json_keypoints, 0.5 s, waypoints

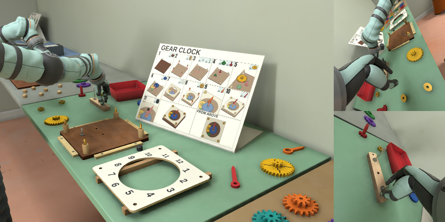R 602 110 34, 0 0 -100, 79 61 0, 10, tips 13 23 104, 13 55 106, 5 36 63. L 429 238 152, 0 0 -100, -53 85 0, 10, tips 12 -23 104, 13 -55 105, 5 -36 62. Base. Camera 132 -1080 461, 51 78 -36, 83 -55 -2
{"right": {"points": [602.2, 109.7, 154.2, 590.6, 100.5, 34.1, 614.4, 118.7, 34.2], "thumb": [12.8, 23.3, 104.2], "index": [13.3, 55.2, 105.7], "middle": [5.4, 36.4, 62.9]}, "left": {"points": [428.4, 237.7, 272.4, 420.8, 250.6, 152.4, 437.1, 224.8, 152.4], "thumb": [12.4, -22.7, 104.0], "index": [12.8, -55.2, 105.3], "middle": [5.3, -36.5, 62.1]}, "base": [0.0, 0.0, 0.000]}

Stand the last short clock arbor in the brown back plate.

{"right": {"points": [601.8, 109.8, 154.1, 594.3, 103.4, 34.1, 610.3, 115.7, 34.2], "thumb": [12.9, 30.9, 104.3], "index": [13.8, 45.7, 105.3], "middle": [5.4, 36.6, 62.4]}, "left": {"points": [428.4, 237.8, 272.3, 420.9, 250.6, 152.3, 437.1, 224.9, 152.4], "thumb": [12.3, -22.5, 104.1], "index": [12.7, -55.0, 105.3], "middle": [5.2, -36.7, 61.8]}, "base": [0.1, 0.0, 0.000]}
